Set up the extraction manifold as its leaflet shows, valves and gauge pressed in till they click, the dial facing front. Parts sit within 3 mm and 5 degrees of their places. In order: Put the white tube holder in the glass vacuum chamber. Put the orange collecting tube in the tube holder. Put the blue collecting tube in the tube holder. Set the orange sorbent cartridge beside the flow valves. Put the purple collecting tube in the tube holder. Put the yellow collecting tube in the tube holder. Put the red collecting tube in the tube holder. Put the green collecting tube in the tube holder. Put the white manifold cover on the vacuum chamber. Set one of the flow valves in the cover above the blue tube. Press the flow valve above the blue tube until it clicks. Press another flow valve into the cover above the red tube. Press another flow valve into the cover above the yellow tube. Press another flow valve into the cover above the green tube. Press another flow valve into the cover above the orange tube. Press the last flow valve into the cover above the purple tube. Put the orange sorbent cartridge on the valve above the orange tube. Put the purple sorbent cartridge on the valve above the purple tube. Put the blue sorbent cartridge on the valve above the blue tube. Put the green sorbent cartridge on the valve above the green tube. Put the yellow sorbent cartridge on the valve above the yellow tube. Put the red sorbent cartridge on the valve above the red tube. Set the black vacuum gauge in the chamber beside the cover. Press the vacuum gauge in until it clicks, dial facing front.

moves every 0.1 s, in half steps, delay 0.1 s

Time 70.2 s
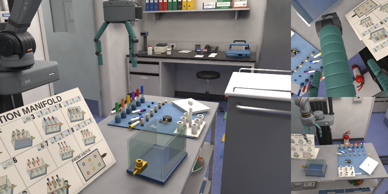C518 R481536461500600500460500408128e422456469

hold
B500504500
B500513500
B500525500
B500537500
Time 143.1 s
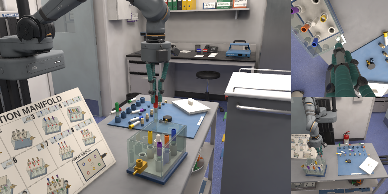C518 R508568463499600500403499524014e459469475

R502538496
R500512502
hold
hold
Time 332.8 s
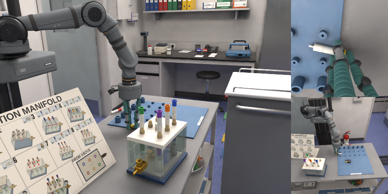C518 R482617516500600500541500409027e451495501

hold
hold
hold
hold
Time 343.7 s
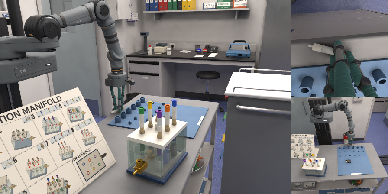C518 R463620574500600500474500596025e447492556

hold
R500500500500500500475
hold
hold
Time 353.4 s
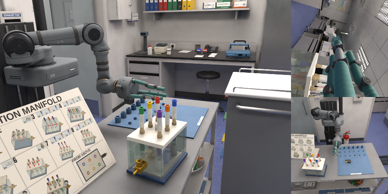C518 R516577498586503449545448573027e443515531

R500536500e500534498
R500522500e496522498
hold
hold
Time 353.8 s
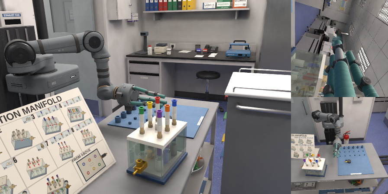C518 R516584498586503449545448573027e442523531

hold
hold
hold
R504508510506510502536
R508516522514518506500
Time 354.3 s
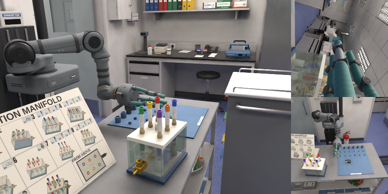C518 R516583498586503449545448573027e442523531

R510520530520524508500
R510520528522526510500
R508520526522528510500
R506520522522528510500
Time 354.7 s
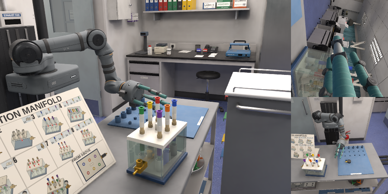C518 R518587503576514437558442557050e444521539

R506518524524528510500
R506516522524528510500
R506516522524526510500
R506518522522526510500
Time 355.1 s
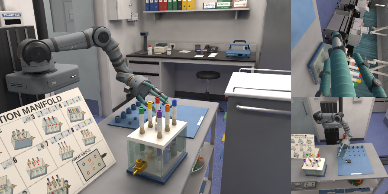C518 R519591508559531426572439533063e449519544

R506518522522526510500
R506516522522528510500
R504516520522528508500
R504516522522526508500
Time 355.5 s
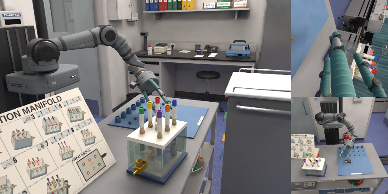C518 R520595513543545422580441510063e457518546

R506516522522526508500
R506516522524526508500
R506516524524526510500
R506516524522528510500
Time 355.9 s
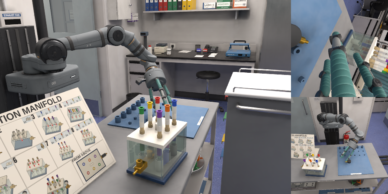C518 R521599518521563425583448480063e465519548

R508518526522528508500
R508518526522526508500e538522498
R508518528522526508500e538522500
R508518530522526508500
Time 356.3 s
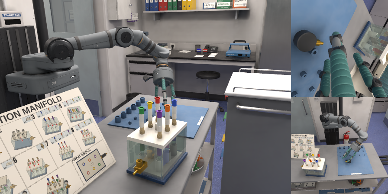C518 R523602524500575434580460455063e475522548

R508516532518522506500
R508514526514516504500
R504510514508510502500
hold
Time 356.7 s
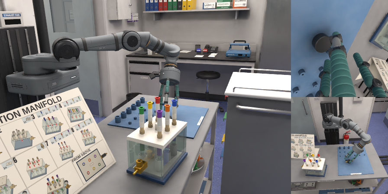C518 R524606530486583446572472437063e483526550

hold
R500500498500498500500
hold
hold
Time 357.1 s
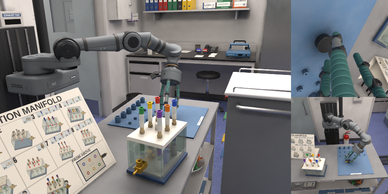C518 R525606531485584448571473435063e483526550

R500506500
R500514500
R500520502
R500522500500502500500
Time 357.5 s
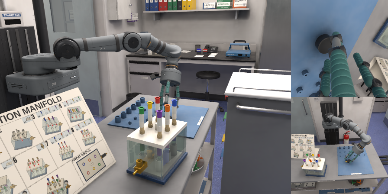C518 R524608531485584448571473436063e483527550

R500524500
R500526500
R500518502
hold
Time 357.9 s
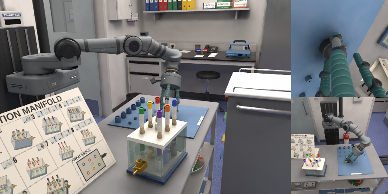C518 R524613531484584448571473435063e484531551

hold
R500500500500500500478
hold
hold
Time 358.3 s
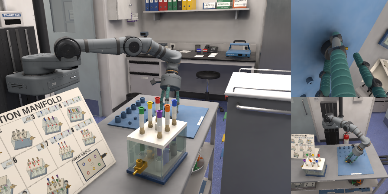C518 R524614531484584448571473435062e484532551

hold
hold
hold
hold
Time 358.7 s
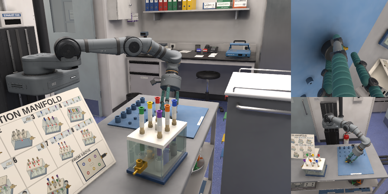C518 R524614531484584448571473435051e484532551

hold
R498468496502500500500
R492440488504502500500
R472438464512506500500e476436440
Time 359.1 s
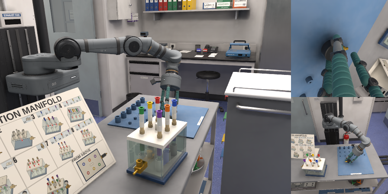C518 R524612531484584448571473435051e484530550

R452454438518512500500e463438408
R441466420524516502500e455440390
R437472417526516502500
R437474421528518502500
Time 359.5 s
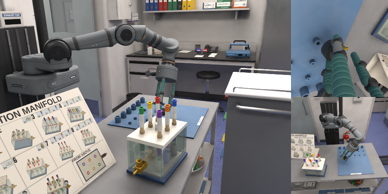C518 R518601522483589457567479429051e476516533

R439474424528518500500
R443476424530518496500
R445476426532518494500
R447476430532518492500
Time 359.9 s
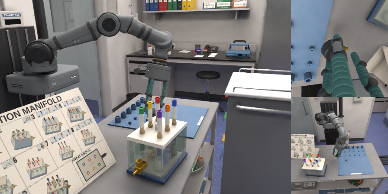C518 R503595502480596482556496417051e463504510

R449476432532518490500e423472407
R453478432530518488500
R455478432530518486500
R459478434528516484500
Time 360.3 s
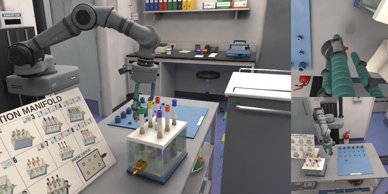C518 R491590487487599507545512412051e446497489

R463478434526516482500
R465476432526516480500
R469476430526516480500
R471478428524518478500
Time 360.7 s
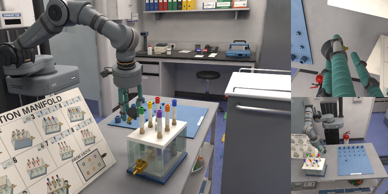C518 R483585472503596528537525410051e430493474

R475478426522518476500e437514435
R479476424520518476500e436520441
R485476420518518474500
R493476416518518472500
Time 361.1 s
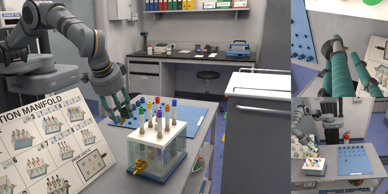C518 R477580456523587542530535411051e417495460

R501476412518520472500
R511476406514520474500
R523476404510520472500
R541480406508522472500
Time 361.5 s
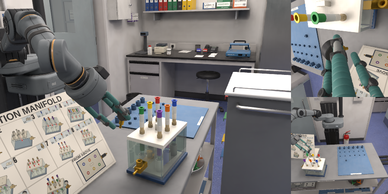C518 R477575436546574548525541412051e409503446

R551492410506522474500
R549528428506520476500
R540564448504518478500
R524576470502514484500
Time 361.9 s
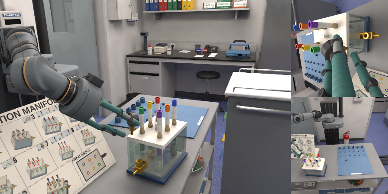C518 R486574418566561545521542412051e409516436

R510568486500508492500
R502540498
R502516502
hold
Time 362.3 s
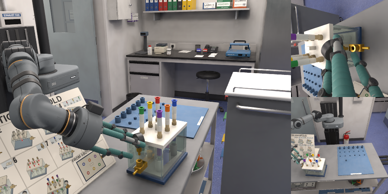C518 R489588414573554541519542411051e409528433

hold
R500510502
R498520502502502498500
R498524502
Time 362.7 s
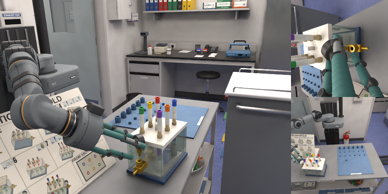C518 R489588414573555541518542411051e410528433

R498522500
R502522500
R502524502
R500514500
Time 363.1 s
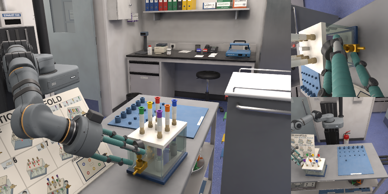C518 R489594414574554541518542411051e410532433

hold
hold
R500502502500500502513
hold
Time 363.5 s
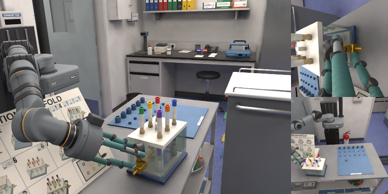C518 R489595414574554540518542411051e410533433

hold
hold
R500500498
hold
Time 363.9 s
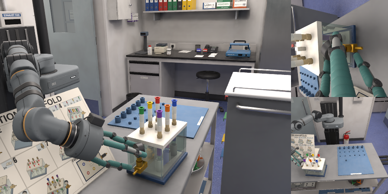C518 R489596414574554540518542411064e410533433

hold
hold
R486482494
R474466486
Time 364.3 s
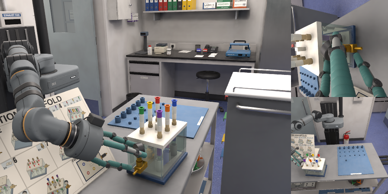C518 R488595414574554541518543411064e410533433

R474466484500508504500e474468502
R484476492502514510500
R490480496504520516500
R496484496506524518500
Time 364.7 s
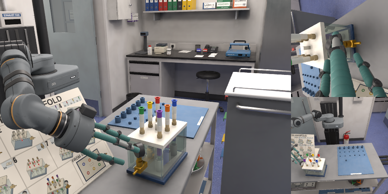C518 R484589411574558535509544411064e405526434

R498486498506526520500
R500488498506528520500
R500488500506528520500
R502488500508528522474
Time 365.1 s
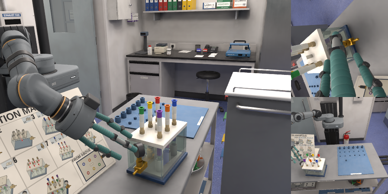C518 R483586411571567523483547414064e404513439

R506490502508528522500
R508494504506528522500
R506494506506528522500
R506494504506528522500
